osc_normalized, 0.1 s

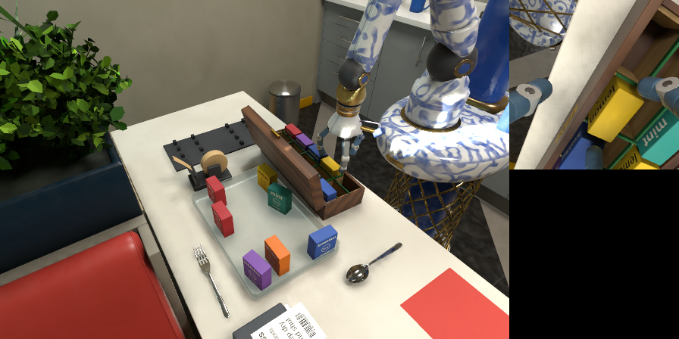R 330 -69 97, 0 -1 -100, 100 -7 0, 85, tips 0 -49 146, 44 25 147, -44 25 147. Base. Camera 884 426 674, -36 -66 -66, -86 51 -4

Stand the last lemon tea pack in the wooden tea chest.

[0.000, 0.000, 0.000, 0.000, 0.000, 0.000, -0.15, 0.000, 0.000, 0.000, 0.000, 0.000, 0.000, 0.000, 0.000, 0.000, 0.000, 0.000, 0.000]
